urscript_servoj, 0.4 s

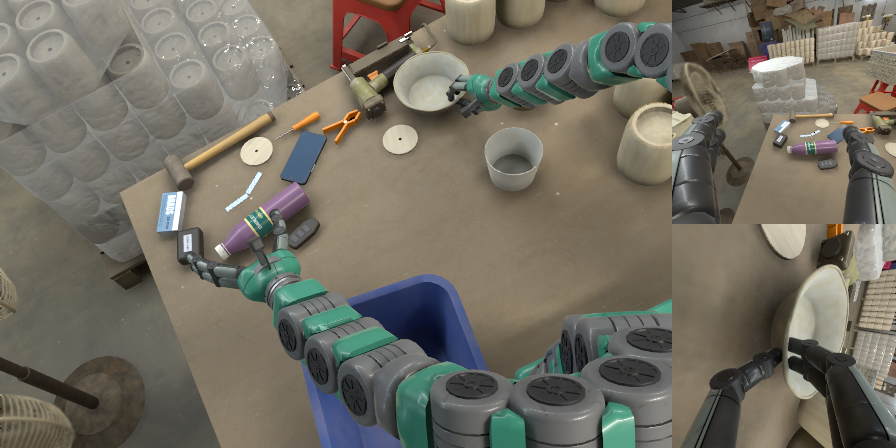R joints -50 18 32 19 19 -2 -64, 806 60 51, 65 30 -69, 63 29 72, 1, tips 0 -9 146, 12 9 147, -12 10 147. L joints 68 -1 21 35 89 7 -70, 444 612 455, 91 30 -29, 25 -95 -20, 126, tips 0 75 145, 12 -74 147, -12 -74 147. Camera -109 469 1332, 50 -1 -87, -36 -91 -20
servoj([-0.8663, 0.3105, 0.5548, 0.3375, 0.3263, -0.0370, -1.1132]) # right
rq_move(253) # right
set_thumb([0.000, -0.009, 0.146]) # right
set_index([0.012, 0.009, 0.147]) # right
set_middle([-0.012, 0.010, 0.147]) # right
servoj([1.1916, -0.0113, 0.3661, 0.6097, 1.5602, 0.1149, -1.2174]) # left
rq_move(0) # left
set_thumb([0.000, 0.075, 0.145]) # left
set_index([0.012, -0.074, 0.147]) # left
set_middle([-0.012, -0.074, 0.147]) # left

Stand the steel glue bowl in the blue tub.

servoj([-0.8331, 0.3076, 0.5300, 0.3455, 0.3447, -0.0406, -1.1090]) # right
rq_move(255) # right
set_thumb([0.000, 0.015, 0.132]) # right
set_index([0.012, -0.008, 0.138]) # right
set_middle([-0.012, -0.008, 0.138]) # right
